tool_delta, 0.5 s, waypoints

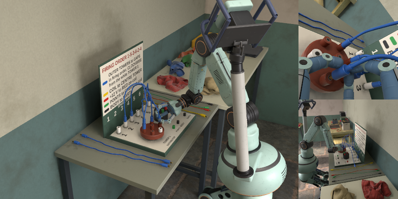R 44 927 1547, -84 30 -46, -54 -30 79, 10, tips 0 -18 134, 5 7 132, -10 7 131. Base. Camera 1048, 0 47 89, 100 0 0

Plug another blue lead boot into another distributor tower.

R495498502500499500490t500508496i495494496m504496497 B500500500
